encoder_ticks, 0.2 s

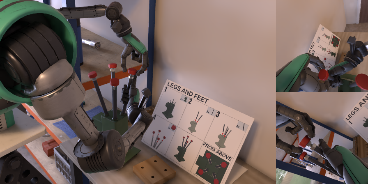R joints 18 14 -34 65 137 -41 -16, 487 47 318, -13 97 19, 98 16 -14, 0, tips 64 98 77, 23 45 57, 5 45 54, -13 44 54, -29 43 65. L joints 71 22 -73 81 69 -71 9, 513 -13 394, -17 12 -98, -65 73 21, 35, tips 16 -21 124, 24 -71 125, 6 -71 125, -10 -40 63, -21 -39 57. Torso joints 437. Base. Camera -283 -741 897, 66 58 -48, 66 -75 1
2250,2202,1664,2793,3602,1577,1869,0,64,98,77,23,45,57,5,45,54,-13,44,54,-29,43,65,2857,2293,1218,2968,2839,1237,2147,35,16,-21,124,24,-71,125,6,-71,125,-10,-40,63,-21,-39,57,437,0,0,2048

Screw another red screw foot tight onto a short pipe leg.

2248,2214,1655,2812,3589,1596,1877,0,64,96,80,23,47,56,5,47,52,-13,46,52,-29,43,63,2874,2267,1171,3031,2639,1134,2573,35,16,-21,124,24,-72,126,6,-72,125,-10,-41,65,-21,-39,58,437,0,0,2048
